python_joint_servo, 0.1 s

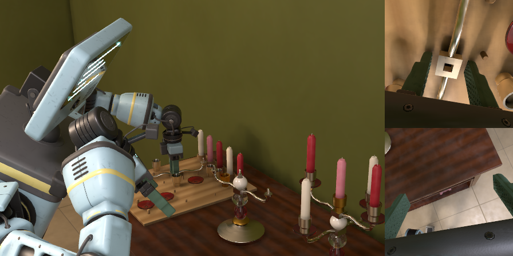R joints 123 45 -43 136 -87 110 -114, 401 -179 355, 54 20 -82, 34 -94 0, 110. L joints 89 91 -74 90 -90 75 12, 392 623 25, -1 0 -100, 24 -97 -1, 44. Torso joints 350. Base. Camera 493 -1256 928, -2 93 -37, 100 0 -4
right.servo_j([2.150, 0.792, -0.746, 2.370, -1.520, 1.925, -1.992])
right.gripper.move(0.110)
left.servo_j([1.552, 1.586, -1.286, 1.564, -1.565, 1.303, 0.218])
left.gripper.move(0.044)
torso.move(0.350)
base.move(0.000, 0.000, 0.000)

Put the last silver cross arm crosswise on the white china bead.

left.gripper.move(0.016)
